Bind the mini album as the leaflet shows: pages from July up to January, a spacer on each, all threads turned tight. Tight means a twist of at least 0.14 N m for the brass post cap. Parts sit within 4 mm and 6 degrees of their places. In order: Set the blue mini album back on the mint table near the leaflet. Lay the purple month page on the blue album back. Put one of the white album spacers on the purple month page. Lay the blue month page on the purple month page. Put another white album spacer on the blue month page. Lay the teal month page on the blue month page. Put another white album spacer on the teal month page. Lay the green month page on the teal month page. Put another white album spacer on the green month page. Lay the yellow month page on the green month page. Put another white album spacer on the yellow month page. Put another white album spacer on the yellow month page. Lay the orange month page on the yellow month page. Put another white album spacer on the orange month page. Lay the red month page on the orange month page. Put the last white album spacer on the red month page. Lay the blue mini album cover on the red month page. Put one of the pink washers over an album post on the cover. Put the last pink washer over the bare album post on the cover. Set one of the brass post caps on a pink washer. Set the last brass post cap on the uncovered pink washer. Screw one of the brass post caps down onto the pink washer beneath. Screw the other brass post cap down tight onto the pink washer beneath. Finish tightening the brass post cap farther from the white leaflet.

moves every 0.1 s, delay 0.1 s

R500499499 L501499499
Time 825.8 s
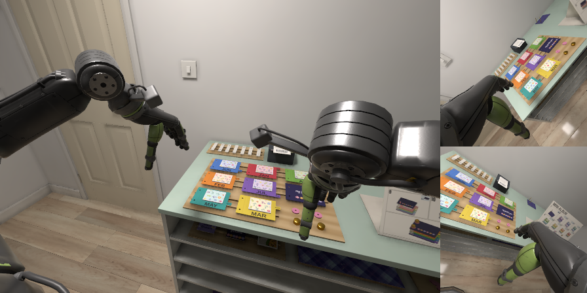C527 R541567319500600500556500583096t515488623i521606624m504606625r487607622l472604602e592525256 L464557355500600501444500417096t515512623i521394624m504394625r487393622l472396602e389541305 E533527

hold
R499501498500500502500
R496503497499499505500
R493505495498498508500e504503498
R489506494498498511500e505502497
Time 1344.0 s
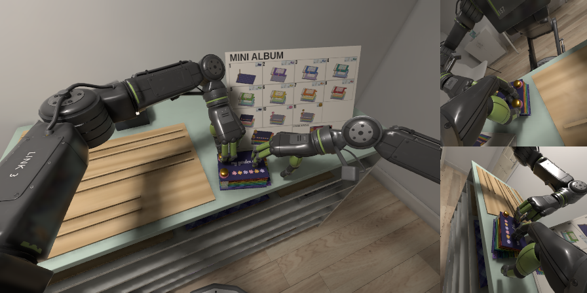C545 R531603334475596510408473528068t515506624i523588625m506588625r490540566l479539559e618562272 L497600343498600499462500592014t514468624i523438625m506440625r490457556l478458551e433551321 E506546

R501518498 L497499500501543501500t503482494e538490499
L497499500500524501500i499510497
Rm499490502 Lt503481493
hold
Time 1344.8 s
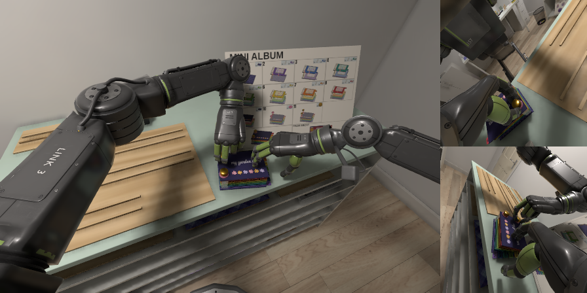C545 R531603334475596510408473528068t515506624i523588625m507588625r490540566l479539559e618562272 L497599343498600500509500600014t514469624i524439625m506441625r490457556l478458551e448548321 E506546

Rm499490501 L496498501500469502500t500503500i500496500m500496500e473498500
L497499501500454502500t501503499i500495500m500496499
L497499502500448501500
Rm499490502 L498500502500448501500e447500493
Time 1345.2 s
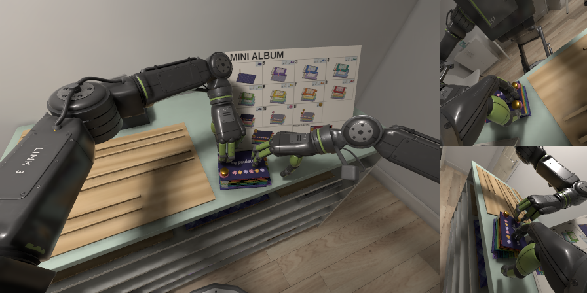C545 R531602334475596510408473528067t515506624i523588625m506588625r490540566l479539559e618562272 L497598343497600499459500591022t514472624i524435625m506436625r490457556l478458551e438548321 E506546

L499500501499448501500
L500500501499448501500e452489486
L499501501500447501500
L499500500500450501500m500499500r500501501l500500501
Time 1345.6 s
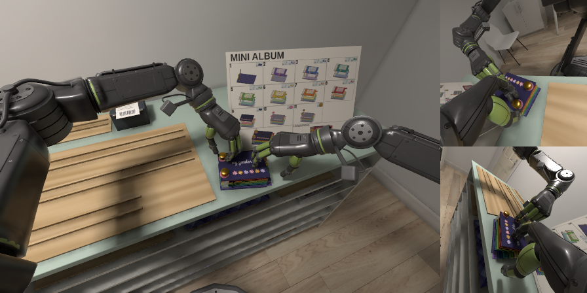C545 R531602334475596510408473528067t515506624i523588625m506588625r490540566l479539559e618562272 L497598343498600497407499537024t514473623i524434625m506435625r490457556l478458551e417546317 E506546

L500500500499455500500t500500501l500501501e477472486
L500501501499460500500m500499500
Rm499491503 L500501501500464500500m500499500r500501502l501502502
L500501500500468500500t501500500i500499500r500503503l501501504e504465492
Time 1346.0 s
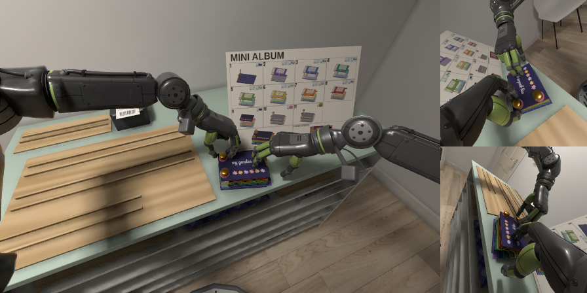C545 R532603334475596510408473528067t515506624i523588625m506588625r490540566l479539559e618562272 L497599343500600497404499473025t514473624i524434625m506434625r490458557l478459552e406536311 E506546

L501500500499470500500r500501506l501501503
L500500500499470501500r500501505e506486498
L499501501499467501500m500499500l500501504e501510504
R501518498 L499501503500464500500r500500502e502522509
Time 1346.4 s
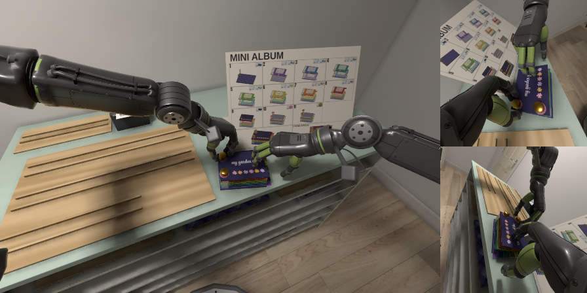C545 R531603334475596510408473528068t515506624i523588625m506588625r490540566l479539559e618562273 L497599343501600497425499433025t515473624i524433625m506433625r490460563l479460555e408524309 E506546

L499500503500460500500r500500502l500500504
L500500502500455500500r500500502
L501501501500451501500r500500502l501500501
L501501501499449501500
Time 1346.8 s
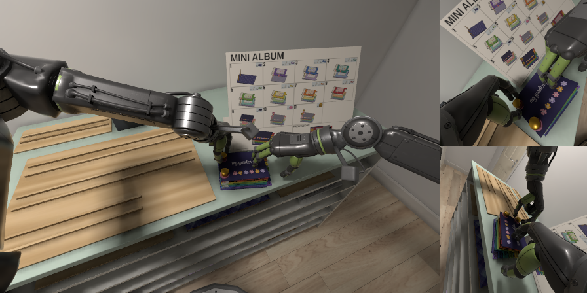C545 R532603334475596510408473528067t515506624i523588625m506588625r490540566l479539559e618562272 L497599343504600499480500402026t515473624i524433625m506432625r490460565l478461559e414530313 E506546

L500501501499449501500t500501500
L499501500499449501500e549496507
Rm500490502 L499501500499456501500
L500500500499476501500
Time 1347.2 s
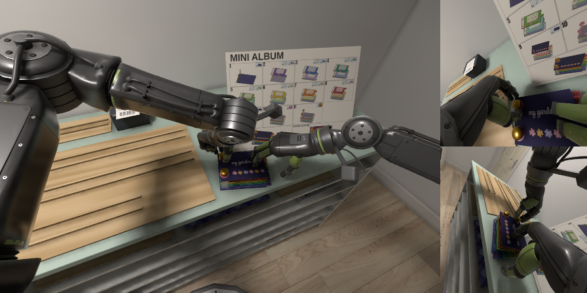C545 R531603334475596510408473528067t515506624i523588625m506588625r490540566l479539559e618562272 L497599343504600502552500415027t515474624i524433625m506432625r490460566l479461560e433529318 E506546

Le509499500
hold
L499500501500500500500
hold
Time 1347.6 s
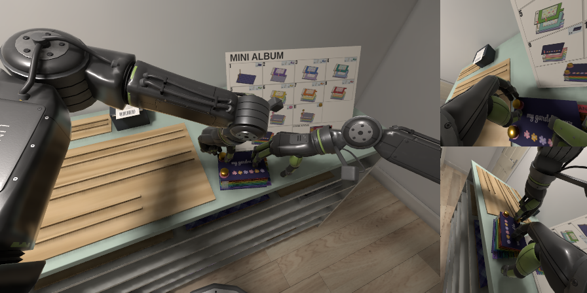C545 R531603334475596510408473528067t515506624i523588625m506588625r490540566l479539559e618562272 L497599343503600502563500422027t515474624i524433625m506432625r490460566l479461560e439528318 E506546

Rm500490501
Lt500496500i499504500m500504500
L499501502500501500500
L499501502500504500500i500504500
Rm499490502 L500501501500509500500t500501500i500504500m500504500
L500501502500518500500i500504500m500504500
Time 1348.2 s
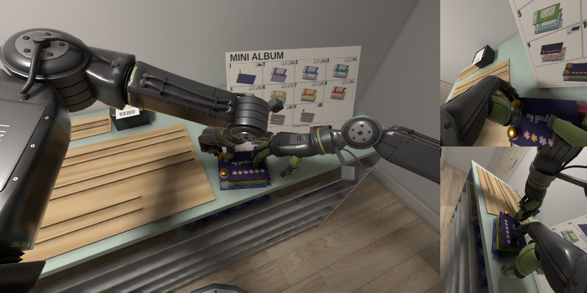C545 R531603334475596510408473528068t515506624i523588625m507588625r490540566l479539559e618562272 L497599343503600502561500421021t515472624i523436625m506436625r490460566l479461560e438528318 E506546

L499501502500533499500t501494498i499502499m500502499e471497496
L499500501500545499500t502478493i499509497m499508496r500500498l500500498
Rm499489502 L499499501500550499500t504464485i498515494m499514493r500500497e454500490
L499499502500550499500t504462483i497518493m499516492l501500497
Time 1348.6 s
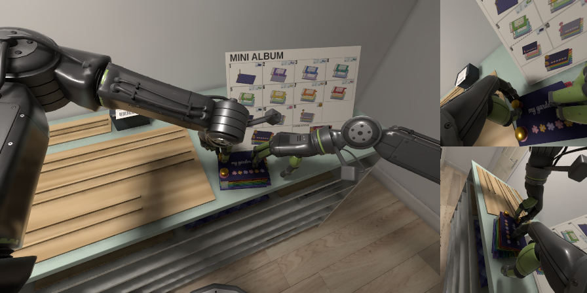C545 R531603334475596510408473528068t515506624i523588625m506588625r490540566l479539559e618562272 L497599343503600500519500402016t516470623i523439625m506439624r490460566l479461559e427528317 E506546

L499499502500550499500t503465483r500500497e457506487
Rm500489503 L499498502501547499500t503468485m500514493r500500497l501499497e467501487
L500498502501541498500t501471487i498517493m500513494e480498490
L500498502500536498500t500475490i498515495m500511496r500500497l500500498
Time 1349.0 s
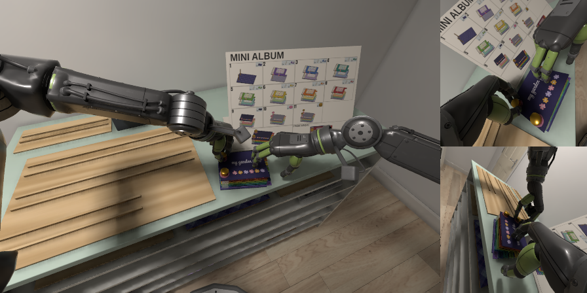C545 R532603334475596510408473528067t515506624i523588625m506588625r490540566l479539559e618562272 L497600343501600498447499415012t517467623i523438625m506440624r490460562l479461556e410529312 E506546

L500498502500534499500t499478492i498512496m499509497l500500498
L501498502501533499500t499481493i498511496m499508497r500499497l500500498
L500498502501532499500t498484494i499510496m500507497l500499498e492529503
L499498501500533499500t498485495r500499498l500499498
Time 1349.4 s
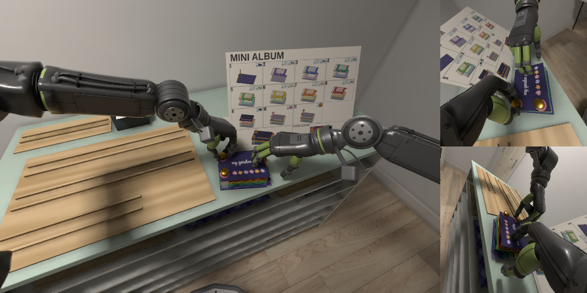C545 R532603334475596510408473528067t515506624i523588625m506588625r490540566l479539559e618562272 L497600343501600497412499452013t516468624i523439625m506440625r490460559l479460553e406532310 E506546

L499498501500536499500t499486496i498509497m500506497
L500498501501539499500m500508497r499499499l500499499
L500498501501543500500t500484495i497511497m499509496
L499498501500548500500i498511496m500509496l500499499e533514514
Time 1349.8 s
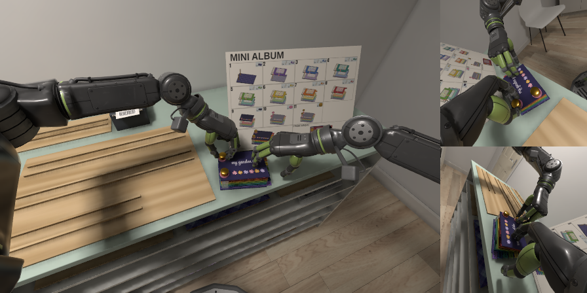C545 R531603334475596510408473528067t515506624i523588625m506588625r490540566l479539559e618562272 L497600343500600497400500503014t515468624i524439625m506439625r490459557l478459552e407545313 E506546

L499498501500551499500t500485495r500498499
Rm499490502 L500499501501551499500t500486495m500509496e546506513
L499499500501550499500
L499499500501551500500t500487496i498509497e552496507
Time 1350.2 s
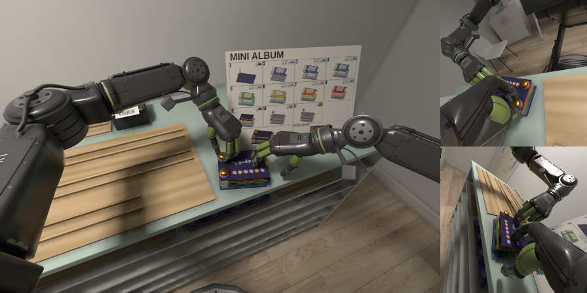C545 R531603334475596510408473528067t515506624i523588625m507588625r490540566l479539559e618562272 L497600343498600498428500569014t514467624i524439625m506438625r490457556l478458551e424551319 E506546

L499499500501550500500
L499499500500550500500t501484495i498509497e547494500
L498499500500538500500
L498499501500517500500
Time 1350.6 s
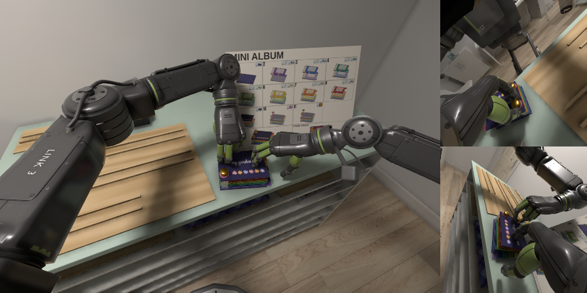C545 R531603334475596510408473528067t515506624i523588625m506588625r490540566l479539559e618562272 L497599343497600500495500600014t514468624i524440625m506439625r490457556l478458551e445549321 E506546

L498499501500504500500
Rm499489501
Lt502484495m500508497
L499499500500497501500t501492498i499504499m500504499
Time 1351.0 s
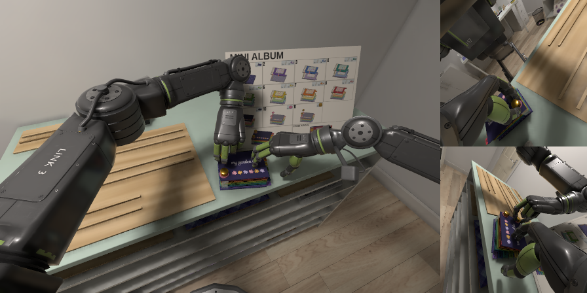C545 R531603334475596510408473528068t515506624i523588625m506588625r490540566l479539559e618562272 L497599343497600501511500599014t514468624i524440625m506439625r490457556l478458551e449549321 E506546

L498498500500494501500t500501500i500499500m500499500e496495500
L498498501500481500500t500502500i500498500m500498500
L499498501500463500500t500504500i500496500m500496500
Rm500489502 L499499501499452500500i500496500m500497500e455502499
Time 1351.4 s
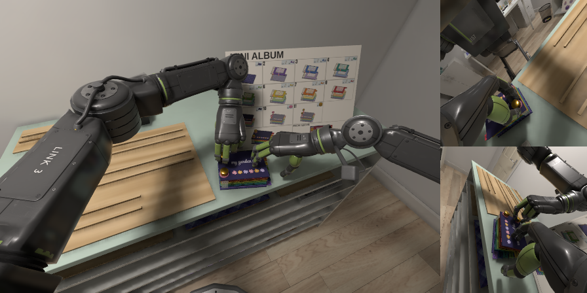C545 R531602334475596510408473528068t515506624i523588625m506588625r490540566l479539559e618562272 L497599343496600501497499600017t513470624i524438625m506437625r490457556l478458551e446548321 E506546

L498500501499449500500t500503500
L499500501499448500500t501502500i500498500m500498500r500501502l500501501
Rm499489503 L500500500499448500500e448495488
L500499500499447500500l500501502
